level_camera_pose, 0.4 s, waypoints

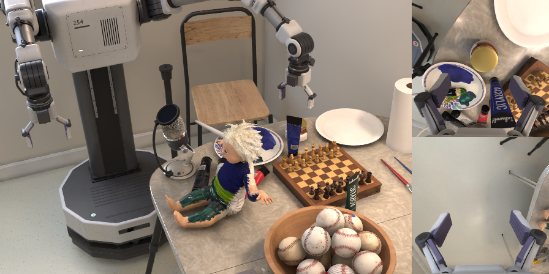R -495 922 1349, 0 100 0, 94 0 33, 96. L 256 1030 1679, -2 100 1, 80 3 -60, 96. Camera 1171, -3 57 82, 100 5 0
R376731587500600500594500533096 L564758670498600501580503440096

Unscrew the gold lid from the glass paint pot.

R376730587500600500594500533096 L566763668500600500574500433096
